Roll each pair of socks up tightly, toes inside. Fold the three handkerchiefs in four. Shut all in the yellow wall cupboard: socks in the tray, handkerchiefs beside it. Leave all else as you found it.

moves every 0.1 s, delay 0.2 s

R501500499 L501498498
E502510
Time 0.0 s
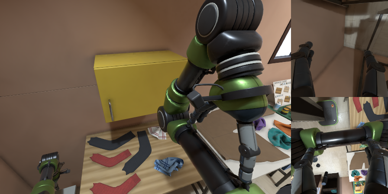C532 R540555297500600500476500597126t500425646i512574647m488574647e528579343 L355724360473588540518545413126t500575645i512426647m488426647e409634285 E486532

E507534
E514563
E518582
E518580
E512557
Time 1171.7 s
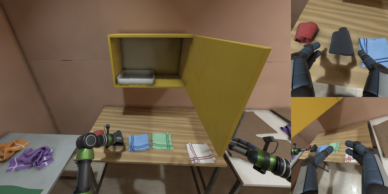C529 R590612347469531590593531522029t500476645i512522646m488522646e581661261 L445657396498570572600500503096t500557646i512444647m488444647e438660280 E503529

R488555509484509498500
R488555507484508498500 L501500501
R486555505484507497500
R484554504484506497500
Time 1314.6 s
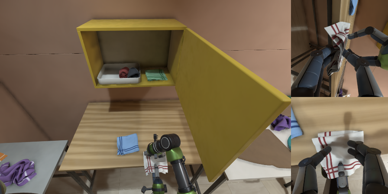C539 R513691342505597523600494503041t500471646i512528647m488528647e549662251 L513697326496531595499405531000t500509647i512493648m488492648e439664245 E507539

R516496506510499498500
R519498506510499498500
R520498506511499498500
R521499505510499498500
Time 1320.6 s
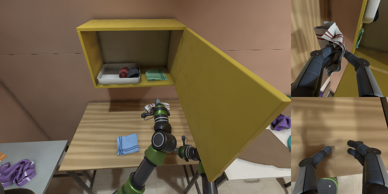C539 R560689349508580560599486505039t500471646i512528647m488527647e559662234 L518614372496542591499409542000t500509647i512493648m488492648e470658264 E507539

L500468513
L500469512
L500470511
L500471511
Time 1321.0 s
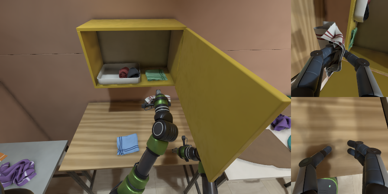C539 R560689349508580560599486505039t500471646i512528647m488527647e559662234 L519603376496542591499409542000t500509647i512493648m488492648e476654271 E507539

L500472510
L500473509
L500473508
L500475508
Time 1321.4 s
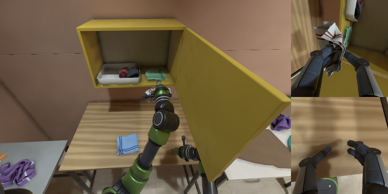C539 R555692356508580560599486506039t500471646i512528647m488527647e555665240 L514597386496542591499409542000t500509647i512493648m488492648e476653284 E507539

L500483505
hold
L499496500
hold
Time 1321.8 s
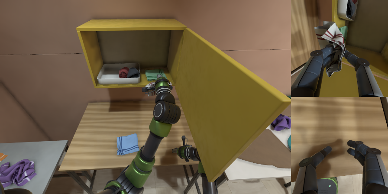C539 R555692356508580560599486506039t500471646i512528647m488527647e555665240 L515590389496542591499409542000t500509647i512493648m488492648e480649289 E507539

hold
hold
L499498500
L500492506
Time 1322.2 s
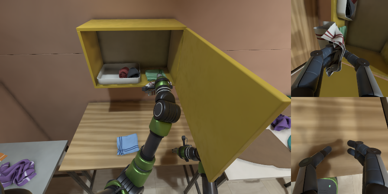C539 R555692356508580560599486506039t500471646i512528647m488527647e555665240 L514590389496542591499409542000t500509647i512493648m488492648e481649290 E507539

L502485513
L503479519
L503476523
L503476526
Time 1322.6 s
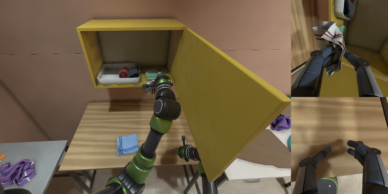C539 R560689349508579560599486505039t500471646i512528647m488527647e559662234 L520584386496542591499409542000t500509647i512493648m488492648e486644286 E507539

L502477528
L501480530
L501484532
L500488535
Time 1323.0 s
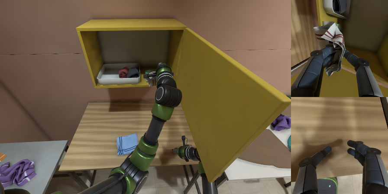C539 R555692356508580560599486506039t500471646i512528647m488527647e555665240 L516579401496542591499409542000t500509647i512493648m488492648e485640299 E507539

L500490538
L500492540
L499493542
L499495542500501500500
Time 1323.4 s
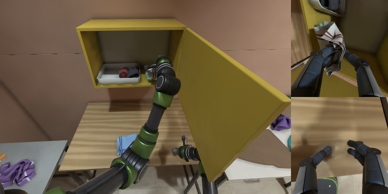C539 R555692356508580560599486506039t500471646i512528647m488527647e555665240 L517576413495542591499409542000t500509647i512493648m488492648e486634307 E507539

L499496543
L499497542
L498498542499500499500
L498499541
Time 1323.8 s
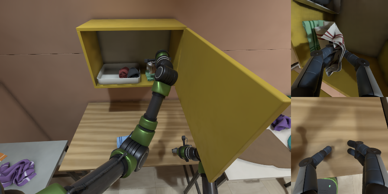C539 R555692356508580560599486506039t500471646i512528647m488527647e555665240 L517574427496542591499409542000t500509647i512493648m488492648e486626314 E507539

L497500540
L497500538
L496501536
L497502534499501500500
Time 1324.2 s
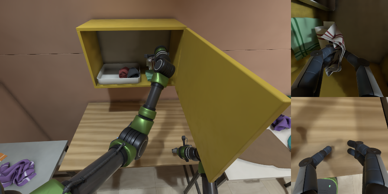C539 R555692355508580560599486506039t500471646i512528647m488527647e555665240 L517574442496543590498410543000t500509647i512493648m488492648e485618321 E507539

L497504532498501500500
L497507529497500500500
L498510525497500500500
L499509516
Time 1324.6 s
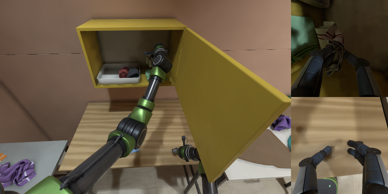C539 R555692355508580560599486505039t500471646i512528647m488527647e555665240 L516576453496545589498410545000t500509647i512493648m488492648e484609327 E507539

hold
hold
hold
L498499498
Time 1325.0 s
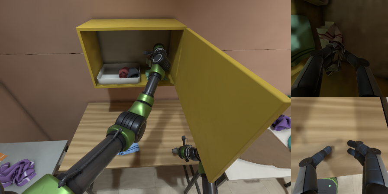C539 R555692355508580560599486506039t500471646i512528647m488527647e555665240 L516578459496547588498412547000t500509647i512493648m488492648e484603329 E507539

hold
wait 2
L499502497498500500500
L499505495496500500500
L499507494494500499500
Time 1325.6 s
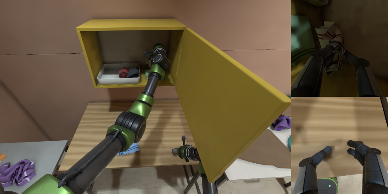C539 R555692355508580560599486506039t500471646i512528647m488527647e555665240 L516579459496547588498412547000t500509647i512493648m488492648e484603330 E507539

L499508493493500499500
L499509493493500499500
L499510492492500500500
L499510492492500500500
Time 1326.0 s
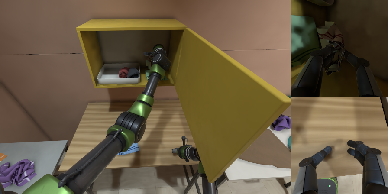C539 R555692355508580560599486506039t500471646i512528647m488527647e555665240 L516581457496552585498415552000t500509647i512493648m488492648e484603329 E507539

L499510491491500500500
L499510491491500500500
L500510491491500500500
L500510491491500499500
